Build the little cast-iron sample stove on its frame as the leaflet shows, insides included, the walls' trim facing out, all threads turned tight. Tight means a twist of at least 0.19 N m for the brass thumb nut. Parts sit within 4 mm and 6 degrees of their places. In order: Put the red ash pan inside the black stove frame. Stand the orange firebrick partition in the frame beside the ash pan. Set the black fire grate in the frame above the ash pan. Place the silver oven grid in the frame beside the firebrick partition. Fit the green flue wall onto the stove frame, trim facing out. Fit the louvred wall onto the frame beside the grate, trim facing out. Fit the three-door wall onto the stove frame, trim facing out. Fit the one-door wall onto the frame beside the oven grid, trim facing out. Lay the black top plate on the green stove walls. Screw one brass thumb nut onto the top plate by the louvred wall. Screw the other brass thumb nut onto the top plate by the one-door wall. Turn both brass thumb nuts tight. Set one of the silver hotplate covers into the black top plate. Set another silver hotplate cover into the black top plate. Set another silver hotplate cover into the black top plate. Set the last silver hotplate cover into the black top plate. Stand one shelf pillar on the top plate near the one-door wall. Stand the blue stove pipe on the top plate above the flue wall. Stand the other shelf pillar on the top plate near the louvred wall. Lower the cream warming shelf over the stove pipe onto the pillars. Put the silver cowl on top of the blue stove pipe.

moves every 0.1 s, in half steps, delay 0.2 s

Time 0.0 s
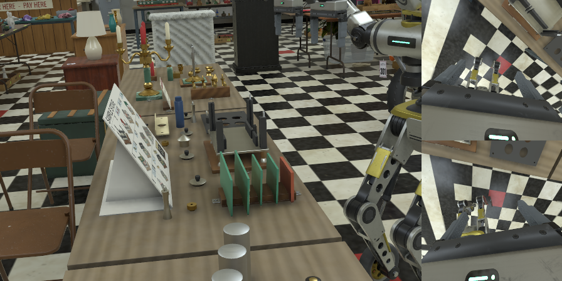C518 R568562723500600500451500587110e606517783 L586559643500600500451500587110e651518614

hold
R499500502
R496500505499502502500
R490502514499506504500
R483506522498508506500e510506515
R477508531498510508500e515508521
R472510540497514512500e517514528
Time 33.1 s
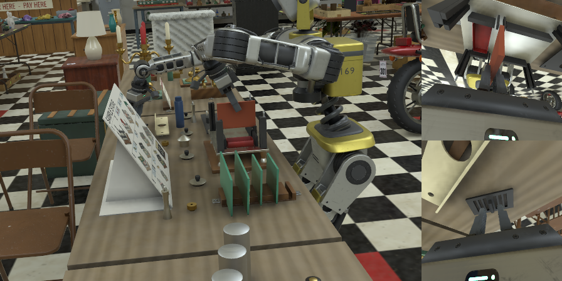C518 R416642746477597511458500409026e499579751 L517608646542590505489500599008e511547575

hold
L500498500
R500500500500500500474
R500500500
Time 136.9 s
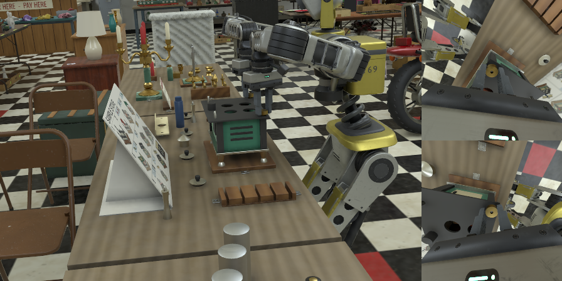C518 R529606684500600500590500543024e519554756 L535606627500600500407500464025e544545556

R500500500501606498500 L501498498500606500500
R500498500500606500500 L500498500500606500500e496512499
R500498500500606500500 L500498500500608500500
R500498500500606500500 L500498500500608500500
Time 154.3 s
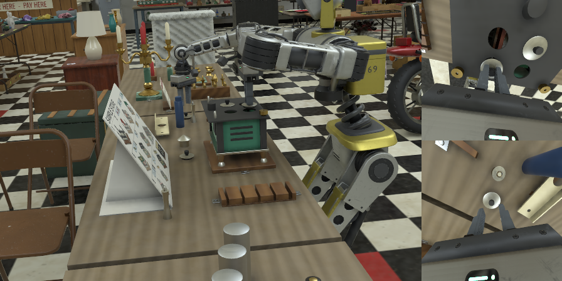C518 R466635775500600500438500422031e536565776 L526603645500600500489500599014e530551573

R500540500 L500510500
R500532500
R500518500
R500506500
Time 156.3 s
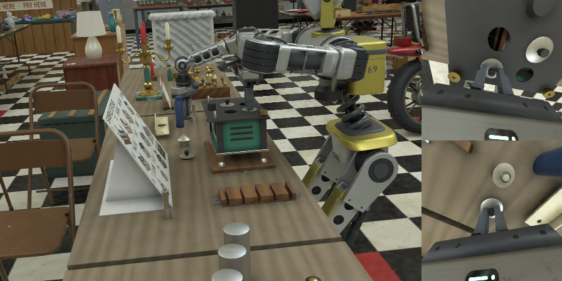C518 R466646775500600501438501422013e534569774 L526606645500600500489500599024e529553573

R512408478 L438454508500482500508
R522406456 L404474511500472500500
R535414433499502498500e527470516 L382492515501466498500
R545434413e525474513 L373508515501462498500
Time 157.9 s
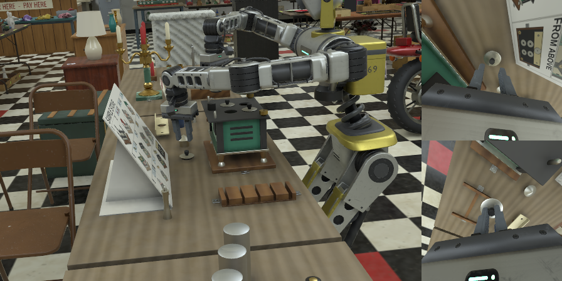C518 R501603706500600501437501422013e534550772 L472633651507599515409500541032e521571595

R559478390e453460416 L500502500500500500500
R559478390e457460407
R556482393e465462403
R547496411
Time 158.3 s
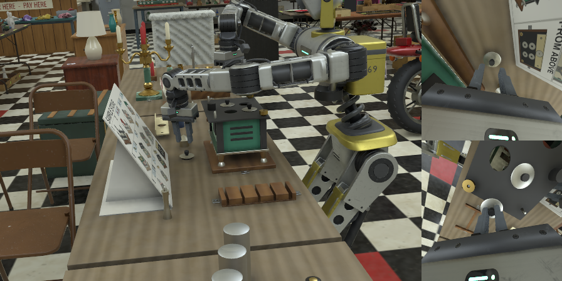C518 R514598683500600501437500422013e524541756 L472634651507599516408500540032e521572594

R536510431
R521526462
R508534486
R501526498
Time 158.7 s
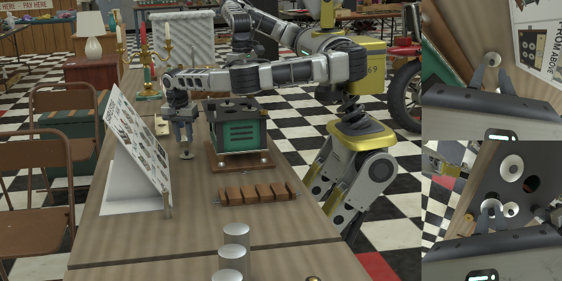C518 R523598665500600500437500422013e517535738 L472633651507599516408500540032e521572594

hold
R500502500
hold
hold
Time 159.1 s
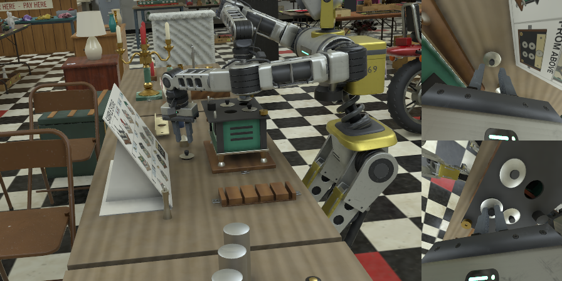C518 R523602664500600500437500422013e516537736 L472633651507599516408500540032e521572594

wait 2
R500508500 L501516504
R500516500 L502532507
R500520500 L504542509
R500516500 L502542507
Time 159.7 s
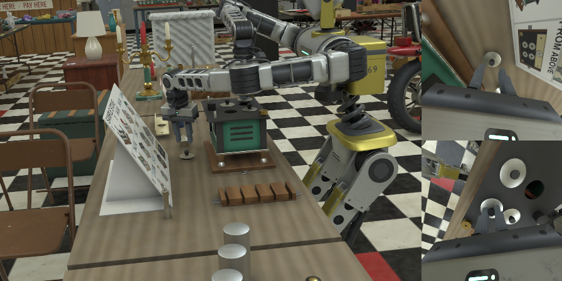C518 R523603665500600500437500422013e516538736 L472635652507599516408500540032e521573594

R500510500 L502538507
L503532505
L501518502
L499506502
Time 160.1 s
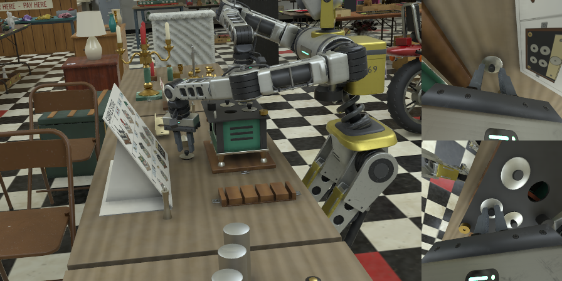C518 R523606665500600500437500422013e515539735 L472643653507599516408500540032e521577597

hold
L500500500500500500468
hold
hold
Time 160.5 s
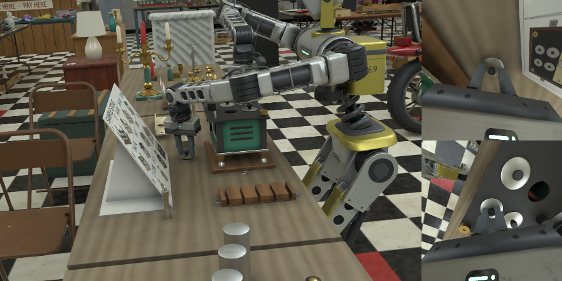C518 R523606665500600500437500422013e515539735 L473646654507599516408500540032e521578597

hold
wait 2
R499502502500500500510
hold
hold
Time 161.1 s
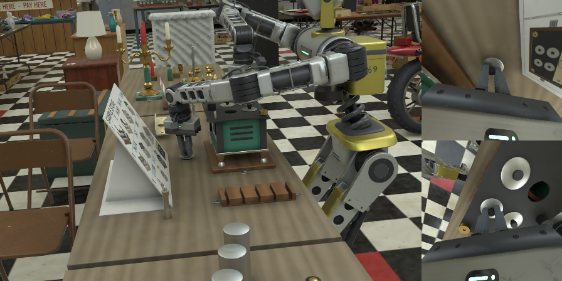C518 R523606665500600500437500422013e515539735 L473646654507599516408500540014e521578597

hold
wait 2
R500476500 L500476500
R499454502500498500500 L501450498
R491446516500494500500 L500424492
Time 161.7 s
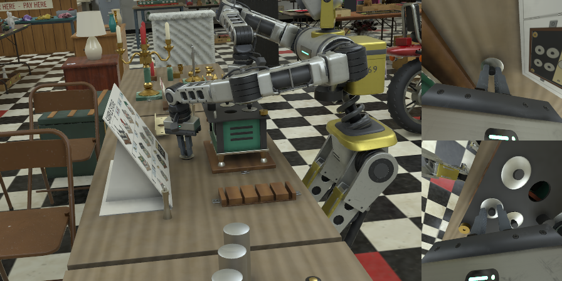C518 R523607665500600500437500422023e515539735 L473646654507599516408500540014e521578597

R480454534500488500514 L504408485e501444473
R464482563499480498500 L510394478
R453514589497472495500 L518386474
R445532601497468495500e530548595 L529386479
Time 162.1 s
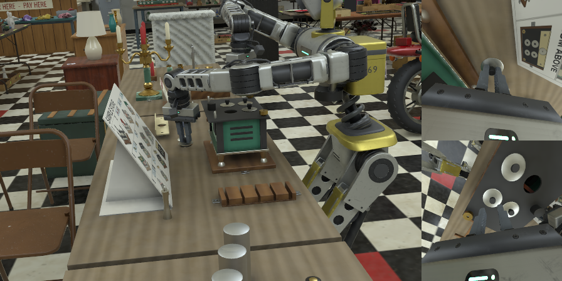C518 R522598667500600500440500420026e518537740 L473634652507599516408500540014e521570593

R445534601497468495500e538542587 L540388482
R446532599499468496500 L546388484
R446534599499466496500 L550392485
R445534601499466496500 L566410487
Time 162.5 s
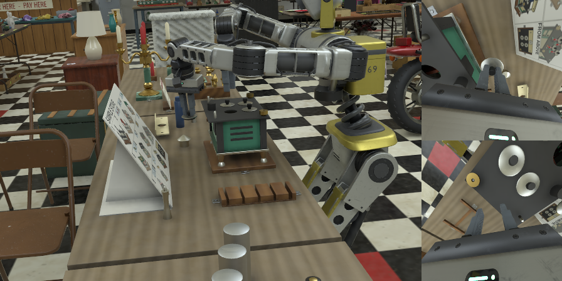C518 R510601689504600498460500408037e525546760 L479607647506599516408500540014e524557585

R445532601501466496500 L584436488
R445530601501466496500 L597484494
R445532601501468496500 L598528498
R443532601501468496500 L579552501
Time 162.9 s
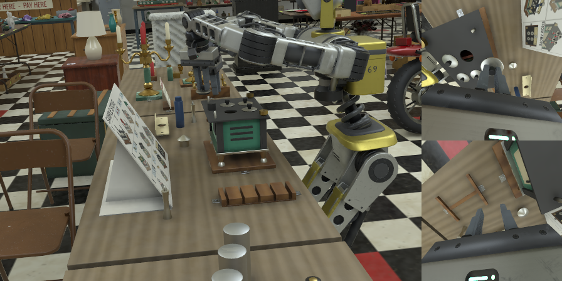C518 R499609711509600498484500401037e533555772 L493588644506599516408499540014e529547576

R443532601502466494500e510508509 L552556500
R443532601502466494500 L527552501
R444530599501466496500 L508542500
R447530593501468496500 L502526501
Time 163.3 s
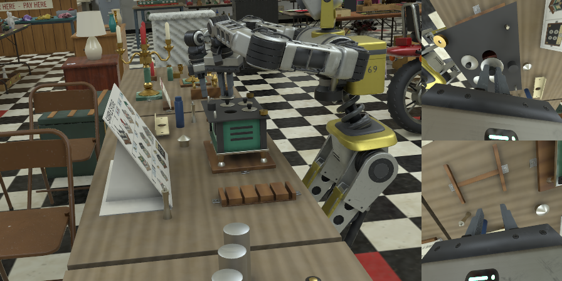C518 R487616733513599501508500400037e537559776 L510596643506599515408500540014e532551568

R452528584501472496500 L500510500
R462520564502478499500
R474512543502484501500
R485506519
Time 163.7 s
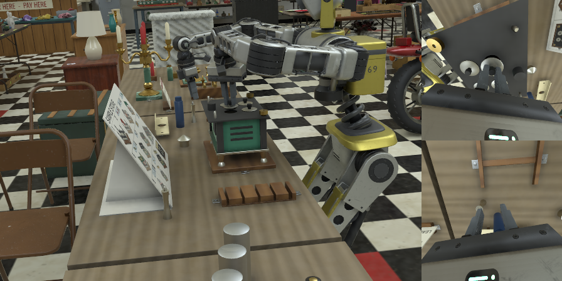C518 R476622753517598504530499405037e535561775 L511602643507599516408500540014e532554567

R492502506
hold
hold
hold
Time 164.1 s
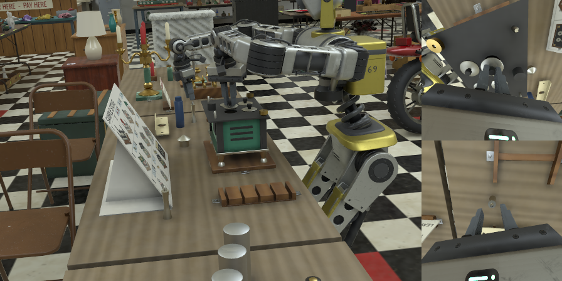C518 R473624759516598506536500407037e533562773 L511602643507599516408500540014e532554567

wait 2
R504518499500498500500 L499508502
R508538500 L501516502
R512550503 L501518502
R510552503 L500514500
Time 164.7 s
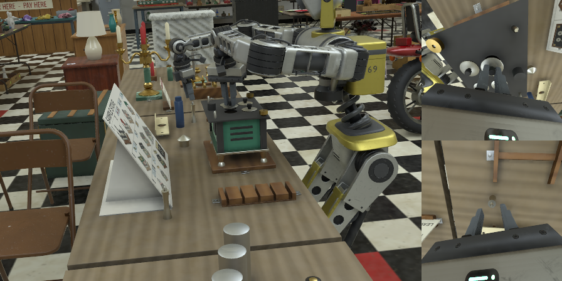C518 R473625759516599506537500407037e533563774 L511603643507599516408500540014e532554567

R508548502 L500510500502500499500
R506538502
R503520503 L500500500500500500500
L500498500
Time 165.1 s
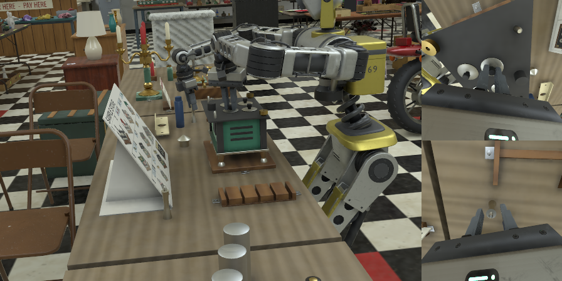C518 R475635760516598506537500407037e534566774 L511606644507599516408500540014e532556567

hold
R500500500500500500462
hold
hold
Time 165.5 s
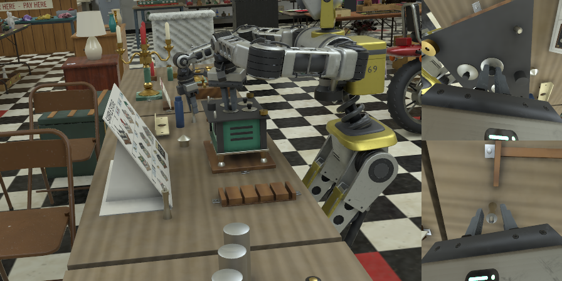C518 R475639760516598506537500407037e534567774 L511606644507598516408500540014e532556567

hold
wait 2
L500500500500500500510
hold
hold
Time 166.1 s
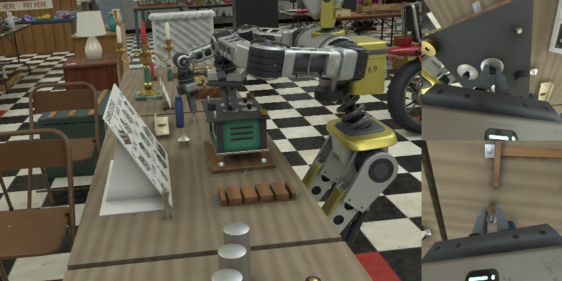C518 R475639760516598506537500407018e534567774 L511606644507598516408500540014e532556567

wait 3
R501476498 L500476500
R502452492e505478504 L497452495e501488502
R505438466 L487448472498500501500e514472487
R509438436 L473462441496500501514
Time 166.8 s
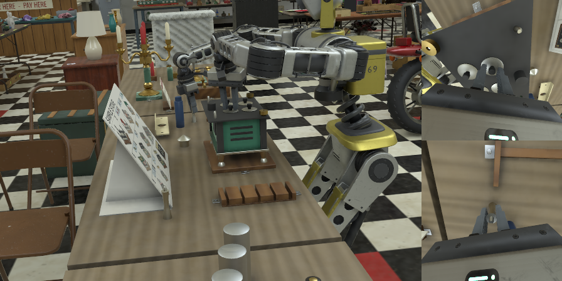C518 R475637760516598506537500407018e535567775 L511604644507598516408500540024e532555567

R513444408 L459486410495500503500
R517450393500500500500 L451510391493500502500
R523452388 L448522382491500504500
R526450389499500502500 L446524381491500504500
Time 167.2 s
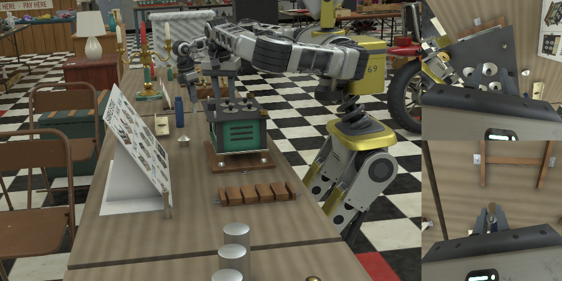C518 R477626750516599506537500407018e534561774 L507596635506599514408500540038e536552562

R529448394 L445524383491500504500
R529446394e473470463 L445526383490500506500e523508475
R531446395498500499500e470466457 L445528385488500505500e517506482
R531444395 L443530385488500505500e509510490
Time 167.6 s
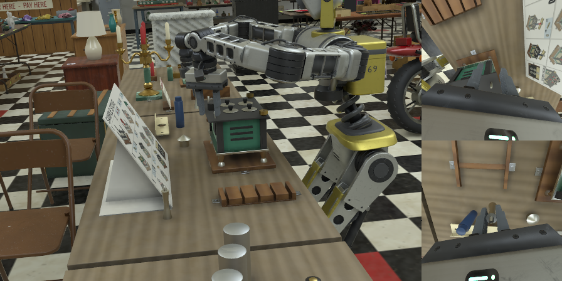C518 R482613724515599507537501407018e528557768 L494601607504600508408500540038e543556553

R529440396 L442534386488500505500e504514495
R526436399 L442536386488500505500e500510500
R525428403 L446540388488500507500e495514503
R521428408 L449542391486500506500
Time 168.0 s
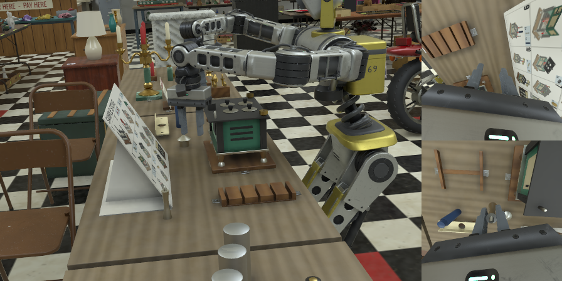C518 R489601701515599506537500407018e521550757 L481608582501600500408501540038e546558551

R517444422501502498500 L456548397486500506500
R511466437 L462550404486500506500
R506500464501500498500 L473542426488500507500
R504526487 L482530453490502506500
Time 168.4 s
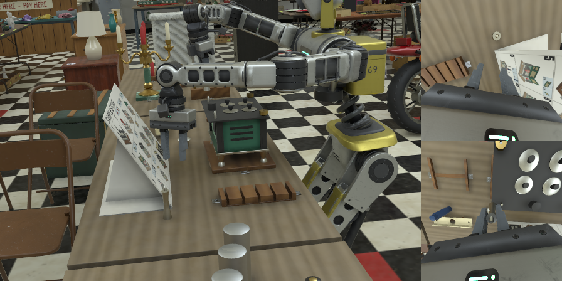C518 R493588683515599506537500407018e516542742 L472615561498600492408501540038e543562552

R500526500 L489516478
R499512502 L493506494
R500502500
hold
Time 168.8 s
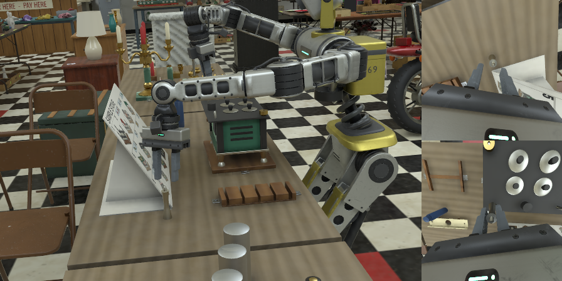C518 R494589677516598507537500407018e515543738 L467624547494599485408501540038e542565553

hold
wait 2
R500508500
R500516500498500499500
R500520500
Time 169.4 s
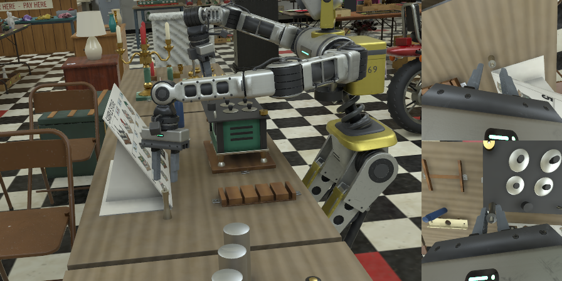C518 R494590677516598507537500407018e514543738 L466624546494599484408500540038e542565554

R500516500
R500510500
hold
hold
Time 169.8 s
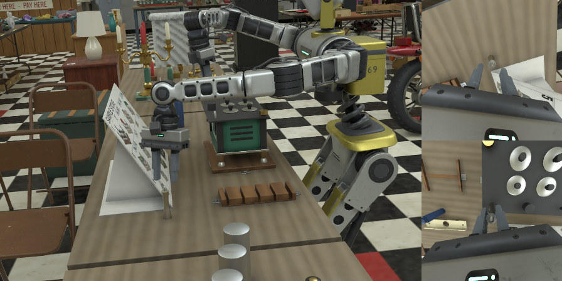C518 R494593677516598506537500407018e514545739 L466624547494599484408500540038e542565553

hold
R500512500
R500524500
R500520500
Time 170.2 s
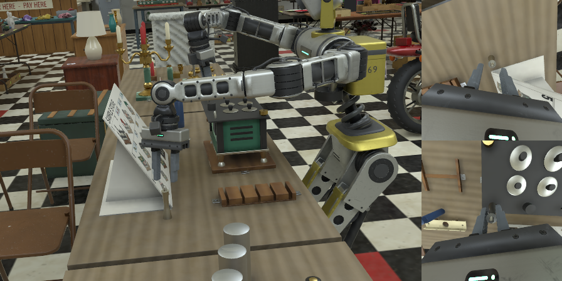C518 R494594677516598506537499407018e514545739 L466624547494599484408500540038e542565553

R500508500500500500511
hold
hold
hold
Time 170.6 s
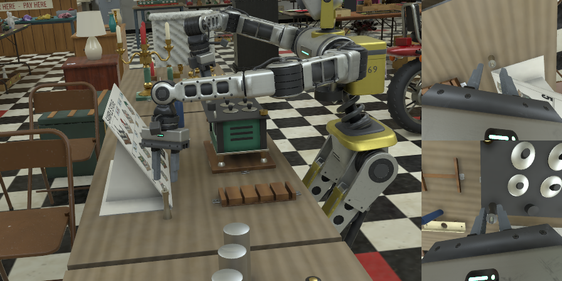C518 R494597677516598506537500407029e514546739 L466624547493599484408500540038e542565553

hold
hold
R500476500
R500452500
R500432500
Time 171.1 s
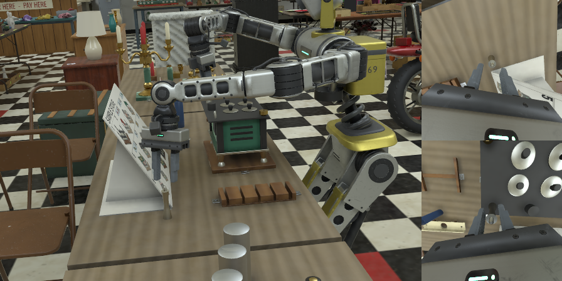C518 R494597677517598506537500407029e514547739 L466624547494599484408500540038e542565553

R496428499499500502523
R469462498497500510500e506476493
R441508502493500517500
R426536534493500517500
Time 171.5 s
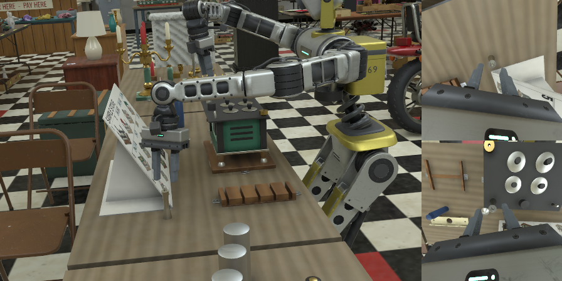C518 R493583676515599505537499407052e515541738 L466624547494599484408500540038e542565554

R429542568495500511500
R438538591
R445534601
R451534603
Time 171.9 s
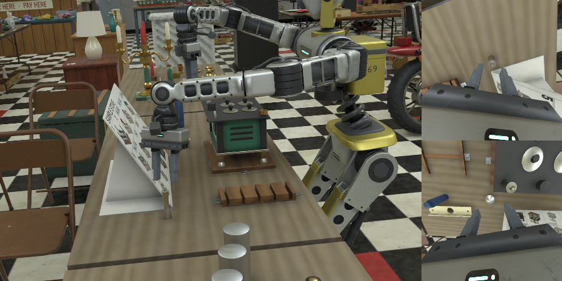C518 R478590686505600501537499407052e516544743 L466624547494599484408500540038e542565554

R457536604501500502500
R462542606501500504500
R469544605499500504500
R475548607
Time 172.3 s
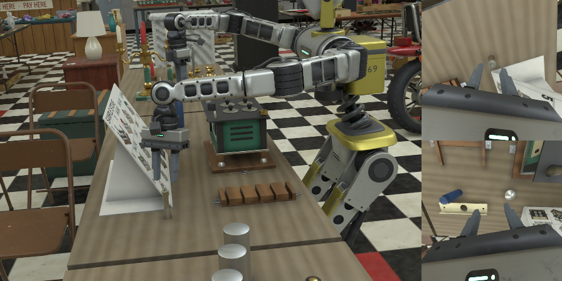C518 R468598709504600501537500407052e519550754 L466624547494599484408500540038e542565553

R479550604499500504500e530520543
R483548599
R486542587499500504500
R490532568
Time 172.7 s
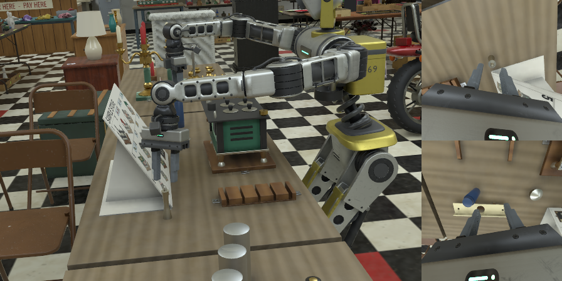C518 R463609732502600500537500407052e525555764 L466624547494599484408500540038e542565553

R492522545
R496510524
R498504508499500502500
hold
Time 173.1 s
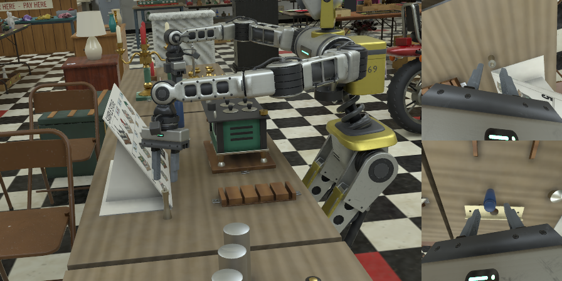C518 R461615745501600500537500407052e529559769 L466624547494599484408500540038e542565553

R500500500
hold
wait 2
R501520498
R500542500
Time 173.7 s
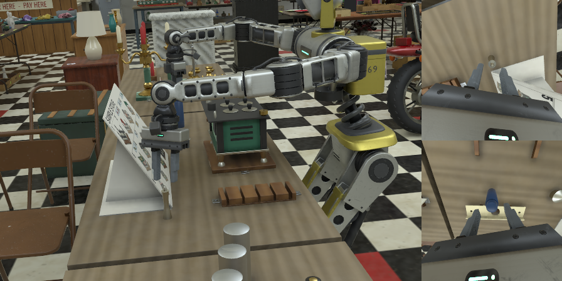C518 R461615745500600500537500407052e529559769 L466624547494599484408500540038e542565553

R499556502
R499558502502500501500
R500552500
R501542498
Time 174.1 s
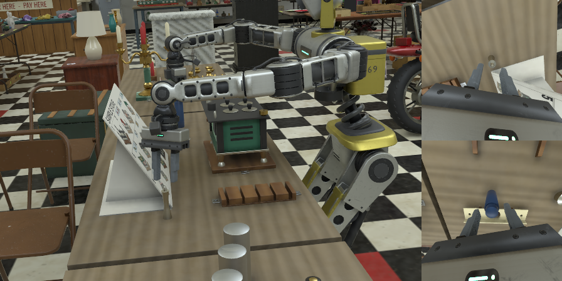C518 R461623745500600500537500407052e529562769 L466624547494599484408500540038e542565554

R500524500
hold
hold
R500498500500500500460
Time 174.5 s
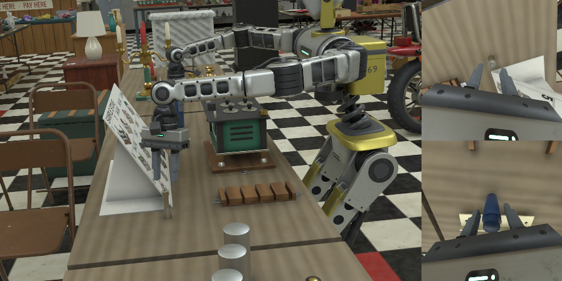C518 R461632745500600500537500407052e528565769 L466624547494599484408500540038e542565554

R500498500500500500460
R500500500500500500460
hold
hold
